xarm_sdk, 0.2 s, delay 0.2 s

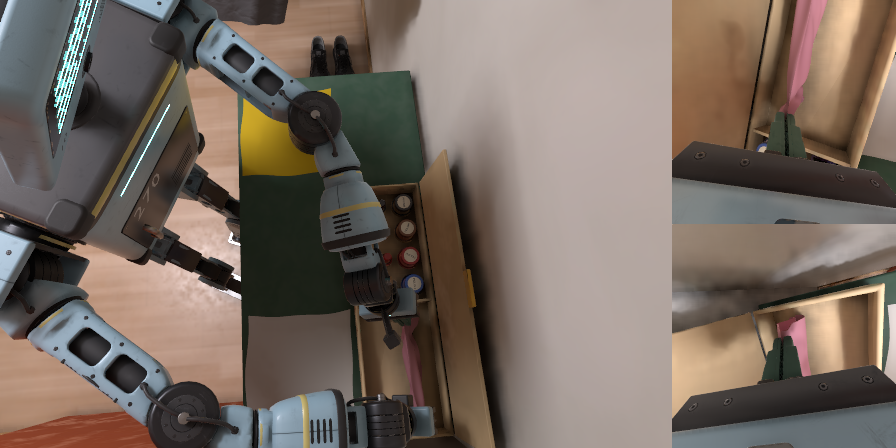R 726 -261 109, 45 6 -89, -82 -37 -44, 2. L 640 -83 106, 51 -10 -86, -82 -37 -44, 2. Base. Camera 513 -173 1039, -9 25 -96, 94 34 0
right.set_servo_cartesian([725.8, -261.3, 108.9, -153.9, -7.1, -68.9])
right.set_gripper_position(15)
left.set_servo_cartesian([640.1, -83.0, 105.8, -152.6, -15.4, -73.6])
left.set_gripper_position(15)
base.move(0.0, 0.0, 0.0)

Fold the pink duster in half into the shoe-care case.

right.set_servo_cartesian([723.3, -262.2, 121.4, -154.6, -8.5, -69.4])
right.set_gripper_position(0)
left.set_servo_cartesian([637.0, -84.1, 118.7, -153.3, -15.7, -73.4])
left.set_gripper_position(0)
base.move(-0.1, 0.0, 0.0)
